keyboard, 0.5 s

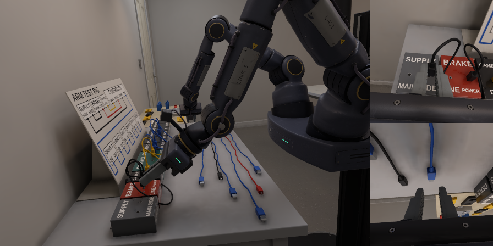R 3 312 1280, -2 75 66, -100 0 -3, 24. L -123 264 531, -82 57 -1, -2 0 100, 12. Base. Camera 371, -3 25 97, 99 10 0

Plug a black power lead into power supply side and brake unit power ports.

R> f10 L> a12 f16 s1 x12
